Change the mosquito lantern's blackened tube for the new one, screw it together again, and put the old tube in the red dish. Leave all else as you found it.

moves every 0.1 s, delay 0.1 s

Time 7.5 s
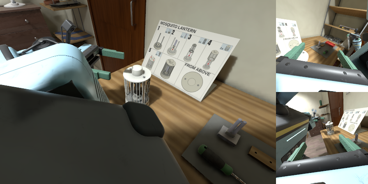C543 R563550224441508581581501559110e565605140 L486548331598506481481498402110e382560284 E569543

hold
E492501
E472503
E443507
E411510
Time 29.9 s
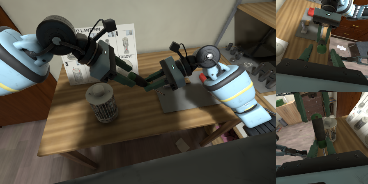C553 R507589323413545482479500598026e603598284 L498577323569571514520499402054e399559274 E488552

R500500500 L514514502501500500497
L510510502
L506506501500500500500
L503503501
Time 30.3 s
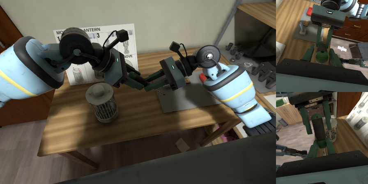C553 R507589323413545482479500598026e603598284 L503582324570570514520500402050e403562275 E488552

L501501500
hold
L500500500500500500460
L500500500500500500460
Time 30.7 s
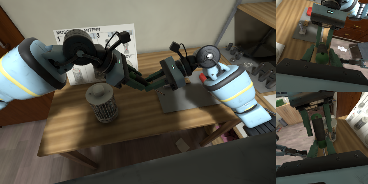C553 R507589323413545482479500598026e603598284 L504583325570570514520500402044e403562275 E488552

L500500500500500500460
L500500500500500500467
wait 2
R500500500500499500524
hold
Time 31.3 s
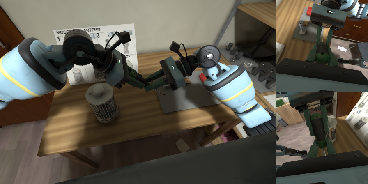C553 R507589323413545482479500598026e603598285 L504583324570570514520499402033e403562275 E488552

R500500499500500500500
hold
hold
hold
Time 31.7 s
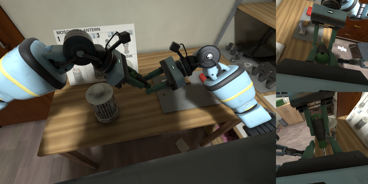C553 R507589323413545481479500598050e604598284 L504583324569571514520499402033e403562275 E488552

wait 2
R500500500500500500506 L495495499
R500500500500500500520 L490490498
L484485498501503502500
R500500500500500500509 L481482499502506504500
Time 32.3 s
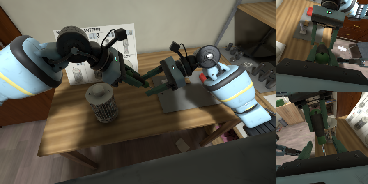C553 R507589323413545481479500598070e604598284 L500579324569571513519500402033e400560274 E488552

L484484500503509507500
L487488501503512509500
R499500501 L488489502504514510500
R497501501 L488489503504514510500
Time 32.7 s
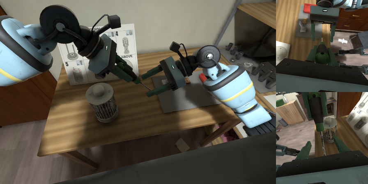C553 R507589323413545481479500598075e603598285 L493573324561579505501506400033e401552276 E488552

R492502501500500501500 L488490503504514510500
R486503503500500502500 L488490502504514510500
R481503504500500503500 L488489502504514511500
R478504505499500503500 L488490503504514511500
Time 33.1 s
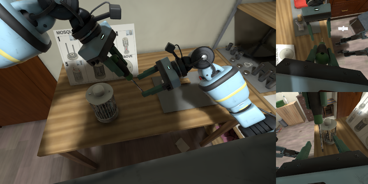C553 R501590324412543481479499598075e599600286 L488568325548588498478510403033e405545279 E488552

R477505505499500503500 L488490503505515510500
R477505506499500504500 L488489504505514510500
R476504505500500504500 L488489504504514511500
R477504505500500503500 L488489503504514511500
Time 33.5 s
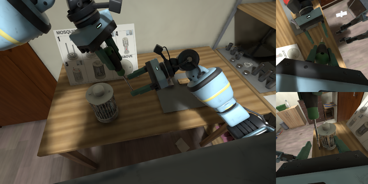C553 R491592326409538480479500598075e590602288 L483563326532594495454511412033e410537281 E488552

R478505506499500503500 L488489503504514510500
R477505505499500503500 L487489504504514510500
R478505505500500503500 L487489504504514510500e508478500
R480504505500500503500 L488488504504514510500e506472497
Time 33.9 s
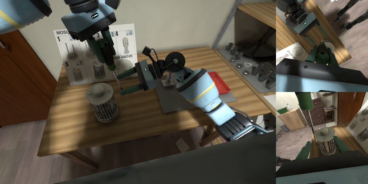C553 R481594329408533479478500598075e582604289 L477558327516599495435507425033e414529282 E488552

R485503503 L488488504504514510500e506472496
R490502502500501501500 L488490503504513510500e504476495
R496500501500501501500 L491492503503510507500e503481496
R499501500 L495496502502506504500e503487497
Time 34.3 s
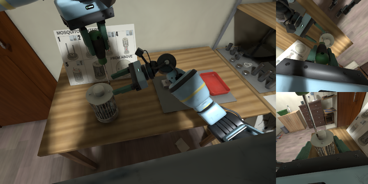C553 R476596330407531480479500598075e578604289 L472554329502600499421501439033e415519280 E488552

L498497501501503502500e502491498
hold
L500499500
hold
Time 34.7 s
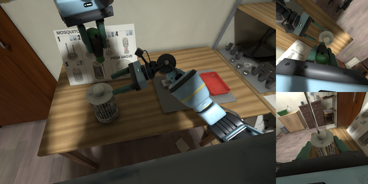C553 R476595330407531480479500598075e578604289 L472553329500600500419500441033e416517279 E488552

hold
R497501499500500500497 L500501500500503500500
R492503497500500500490 L500502500500506500500
R484504495 L500504500500510500500
R479505493500500500495e484504498 L500505500500513500500e500501500
